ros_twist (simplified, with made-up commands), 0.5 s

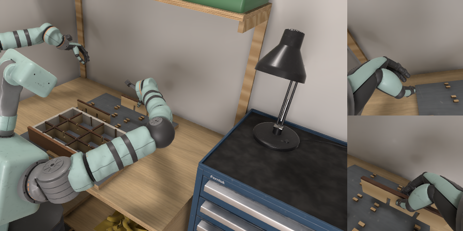R 691 -53 146, -2 51 -86, 100 3 0, 3, tips 13 29 104, 17 45 106, 3 45 106. L 703 302 234, 21 -51 -84, -93 -38 0, 22, tips 13 -22 105, 18 -57 105, 3 -57 105. Base. Camera -238 -817 839, 72 46 -52, 58 -81 8

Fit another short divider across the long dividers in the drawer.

right_twist: {linear: {x: -0.058, y: 0.002, z: 0.005}, angular: {x: -0.01, y: 0.00, z: -0.30}}
right_gripper: {position: 0.000}
right_thumb: {thumb_x: 0.000, thumb_y: 0.000, thumb_z: 0.000}
right_index: {index_x: 0.000, index_y: 0.000, index_z: 0.000}
right_middle: {middle_x: 0.000, middle_y: 0.000, middle_z: 0.000}
left_twist: {linear: {x: 0.000, y: 0.000, z: 0.000}, angular: {x: 0.00, y: 0.00, z: 0.00}}
left_gripper: {position: 0.022}
left_thumb: {thumb_x: 0.000, thumb_y: 0.000, thumb_z: 0.000}
left_index: {index_x: 0.000, index_y: 0.000, index_z: 0.000}
left_middle: {middle_x: 0.000, middle_y: 0.000, middle_z: 0.000}
cmd_vel: {linear: {x: 0.000, y: 0.000}, angular: {z: 0.000}}
